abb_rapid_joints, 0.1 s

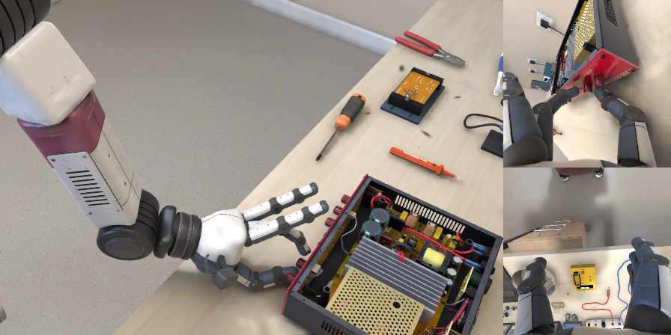R joints 153 11 71 105 -57 -72 -7, 509 25 150, 0 0 -100, 0 100 0, 126, tips 0 -75 145, 23 74 147, 0 74 147, -23 74 147. L joints 149 4 -13 114 25 58 25, 713 465 44, 75 57 -34, -5 -47 -88, 23, tips 0 21 145, 23 -101 131, 0 -20 146, -23 -102 130. Torso joints 74. Camera 868 85 630, -37 60 -71, 82 57 5
T_ROB_R: MoveAbsJ [152.5,10.6,70.9,104.7,-56.7,-72.3,-7.3], vmax, fine, tool0;
T_ROB_R: g_MoveTo 126.1;
T_ROB_R: Set_thumb [0.0,-75.3,145.1];
T_ROB_R: Set_index [23.0,73.6,146.7];
T_ROB_R: Set_middle [0.0,73.6,146.7];
T_ROB_R: Set_ring [-23.0,73.6,146.7];
T_ROB_L: MoveAbsJ [148.6,4.0,-13.0,113.7,25.3,58.2,24.7], vmax, fine, tool0;
T_ROB_L: g_MoveTo 23.2;
T_ROB_L: Set_thumb [0.0,21.4,145.2];
T_ROB_L: Set_index [23.0,-100.9,130.8];
T_ROB_L: Set_middle [0.0,-19.5,146.3];
T_ROB_L: Set_ring [-23.0,-102.2,129.6];
Set_torso [74.2];

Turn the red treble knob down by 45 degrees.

T_ROB_L: MoveAbsJ [148.5,4.1,-13.0,113.6,25.3,58.2,24.7], vmax, fine, tool0;
T_ROB_L: g_MoveTo 14.4;
T_ROB_L: Set_thumb [0.0,15.4,145.2];
T_ROB_L: Set_index [23.0,-102.9,128.8];
T_ROB_L: Set_middle [0.0,-15.5,147.3];
T_ROB_L: Set_ring [-23.0,-102.6,129.4];
